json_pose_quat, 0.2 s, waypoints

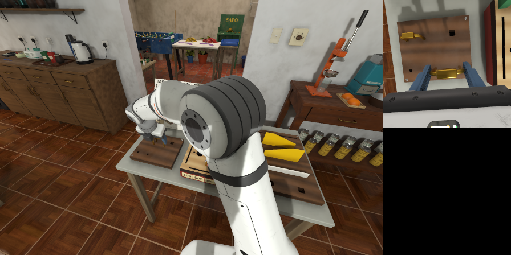R 485 401 114, 35 -4 -94, -12 -99 0, 63. Base. Camera 8 164 603, 76 12 -63, 16 -99 0
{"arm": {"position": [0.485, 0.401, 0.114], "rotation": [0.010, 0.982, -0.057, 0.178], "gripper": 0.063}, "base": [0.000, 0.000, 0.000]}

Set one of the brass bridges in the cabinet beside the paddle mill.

{"arm": {"position": [0.484, 0.353, 0.131], "rotation": [0.012, 0.982, -0.058, 0.178], "gripper": 0.053}}
